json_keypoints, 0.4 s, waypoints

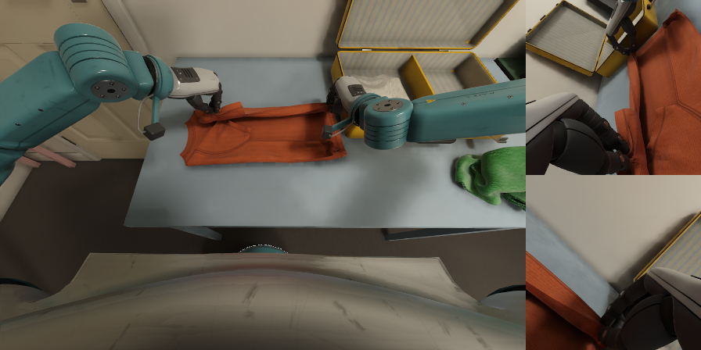R 580 -189 36, 43 2 -90, 90 3 43, 0, tips 16 41 123, 21 56 124, 4 56 124. L 521 128 83, 30 2 -95, -55 82 -16, 0, tips 15 -39 125, 22 -50 126, 4 -49 126. Base. Head 1 66. Camera 194 1 409, 41 0 -91, 1 -100 0
{"right": {"points": [527.8, -191.3, 144.4, 570.7, -189.7, 31.9, 588.7, -189.0, 40.5], "thumb": [15.6, 40.8, 122.9], "index": [21.0, 55.7, 124.5], "middle": [4.0, 55.7, 124.4]}, "left": {"points": [485.0, 125.9, 197.0, 515.6, 136.0, 81.0, 526.5, 119.6, 84.1], "thumb": [14.7, -38.6, 125.3], "index": [22.1, -50.1, 125.5], "middle": [3.7, -48.5, 126.0]}, "base": [0.0, 0.0, 0.000], "head": [0.011, 1.151]}

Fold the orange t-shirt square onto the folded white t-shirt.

{"right": {"points": [504.4, -191.4, 133.3, 558.9, -189.6, 26.0, 576.0, -189.0, 36.5], "thumb": [15.8, 46.0, 121.2], "index": [20.7, 50.8, 122.6], "middle": [4.2, 54.0, 123.4]}, "left": {"points": [446.2, 124.5, 171.9, 485.4, 135.7, 58.6, 494.3, 118.1, 61.7], "thumb": [16.0, -54.1, 120.0], "index": [20.4, -40.8, 121.8], "middle": [4.3, -43.8, 123.7]}, "base": [0.0, -0.2, 0.000]}
